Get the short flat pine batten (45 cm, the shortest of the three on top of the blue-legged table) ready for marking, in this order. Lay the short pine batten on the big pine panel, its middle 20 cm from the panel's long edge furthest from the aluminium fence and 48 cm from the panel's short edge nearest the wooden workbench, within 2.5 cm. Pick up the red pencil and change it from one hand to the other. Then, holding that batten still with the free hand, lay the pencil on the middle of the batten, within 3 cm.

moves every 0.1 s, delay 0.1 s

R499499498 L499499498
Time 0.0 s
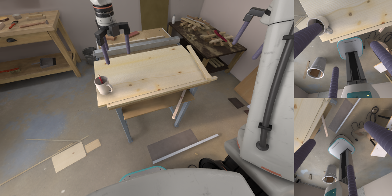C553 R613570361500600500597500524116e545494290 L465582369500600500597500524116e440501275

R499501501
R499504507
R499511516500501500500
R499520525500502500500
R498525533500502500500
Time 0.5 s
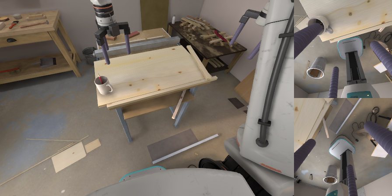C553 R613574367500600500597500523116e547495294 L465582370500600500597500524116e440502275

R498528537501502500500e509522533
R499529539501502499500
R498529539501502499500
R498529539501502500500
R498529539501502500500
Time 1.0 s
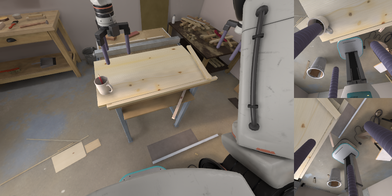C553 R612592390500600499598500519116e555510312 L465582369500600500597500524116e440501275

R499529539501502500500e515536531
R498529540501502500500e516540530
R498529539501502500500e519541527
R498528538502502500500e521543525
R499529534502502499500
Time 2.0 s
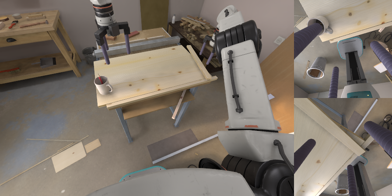C553 R611626424500600499599500512116e573549333 L465582369500600500597500524116e440501274

R498512499
R498504498
hold
hold
hold
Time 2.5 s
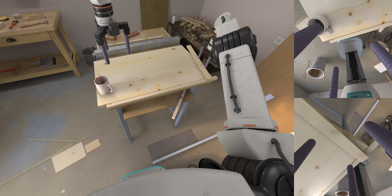C553 R611632426500600500599500512116e574553335 L465581369500600500597500524116e440501274

hold
R499498496
R498497495
R497496495
hold
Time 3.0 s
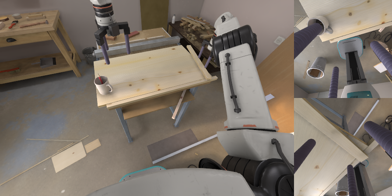C553 R611631425500600500599500512116e573552335 L465582369500600500597500524116e440501274

hold
hold
R500506498
R500513498
R500522497
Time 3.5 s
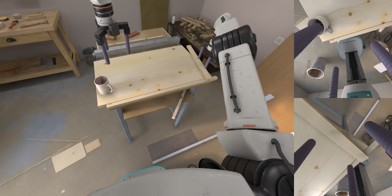C553 R611633425500600500599500512116e573552335 L465582369500600500597500524116e440501274

R499527497
R500523498
R500515498
R499507498
hold
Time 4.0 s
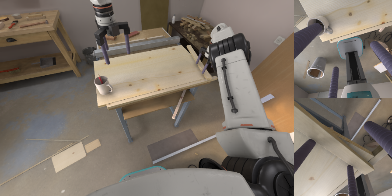C553 R611645425500600500599500512116e573558336 L465582369500600500597500524116e440501274

hold
R499498497500500500460
R499498497500500500460
R499498498500500500460
R499498498500500500460
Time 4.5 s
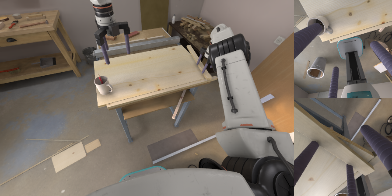C553 R611645425500600500599500512075e573559336 L465582369500600500597500524116e440501274

R499499497500500500460
R499498497501500500460
R499498497501500500490
R499498498500500500490
R499498498500500500490e500512502
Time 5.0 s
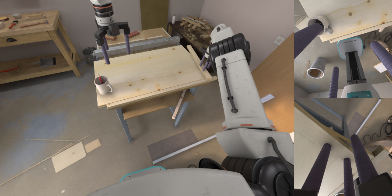C553 R612645425500600500599500512049e573558336 L465582369500600500597500524116e440501274

Re499508501
hold
hold
hold
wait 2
R499492498 L493503499500501500460
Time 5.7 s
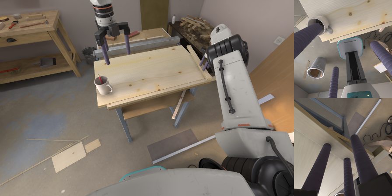C553 R612646425500600500599500512049e572560336 L465582369500600500597500524116e440501274

R497484497 L485507499500501500460
R491473496501501500500 L474514499500502500460
R482465494501503500500 L463520498501504500465
R468470490501505499500 L455525498501505499500
R456482487500507499500 L454526499501505499500
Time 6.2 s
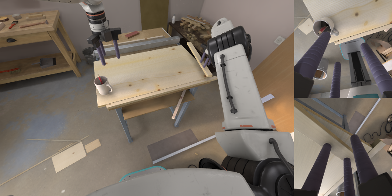C553 R608636424499600500600501510049e568551335 L455588369500600500598501520070e433502274

R450492486500508500500e459483494 L458529500500504500500
R450497486500508501500e460488493 L467530500500503501500
R451499485500507501500e462490492 L482524499
R451498485500507500500 L494516498
R450498484500508500500 L499507497
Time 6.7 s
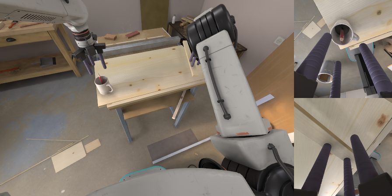C553 R583632417500600500600500495049e546538329 L436604370500600500599500514070e423506276

R450498485500508500500
R450498486500508500500e468498488 L499499499
R449498486500508501500
R450499486500508501500e479493487
R451498486501507500500e488487487 L500499498
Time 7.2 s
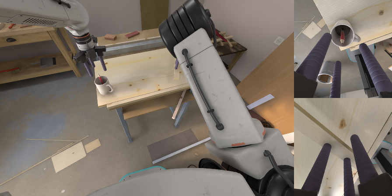C553 R553632409500600500598500478049e524532319 L436606370500600500599500514070e423507277

R451498486501507500500e494485488
R451499486500508501500e497488491
R453505487500507501500e498493495
R458513488500506500500e500499499
R473523492501504500500e506505506
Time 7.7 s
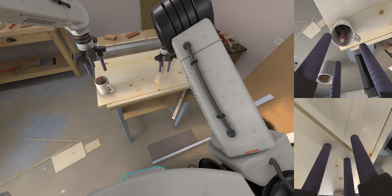C553 R528633403500600500594500465049e521526314 L436606370500600500599500514070e423507278

R489528497e512509513
R499523498e513509514
R502513499e508508510 L502499499500501500500
hold
R500499499
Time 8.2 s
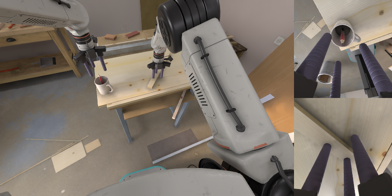C553 R521645401500600500592500462049e525527317 L436606370500600500599500513070e423507277

hold
R500499499
L500499499
hold
R501498499 L500498498
R502498500
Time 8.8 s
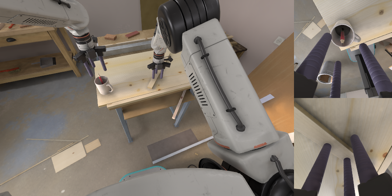C553 R521645401500600500592500462049e525527317 L436606370500600500599500513070e423507277

L500498498
R501499500
L501499498
hold
R500499499500500500520
hold
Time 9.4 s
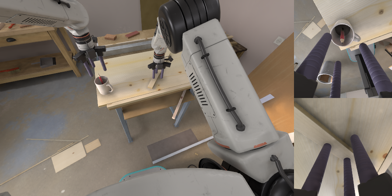C553 R522645401500600500592500462049e526528318 L436605369500600500599500513070e423507277

L500499499
hold
R501497498 L500500499500500500464
R501490498 L500504499
R500480498499500501500 L500510499
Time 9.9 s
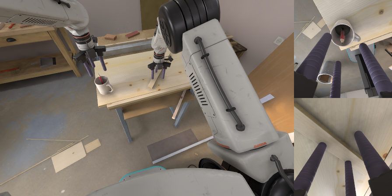C553 R522645401500600500592500462070e526528318 L436606369500600500599500513070e423507277

R498467496496500502500 L500517499
R497457493492501503500 L500522500e496512511
R495455490487500505500 L500524500
R494458488483500507500 L500523500
R495462488482500507500 L501516500501499500500
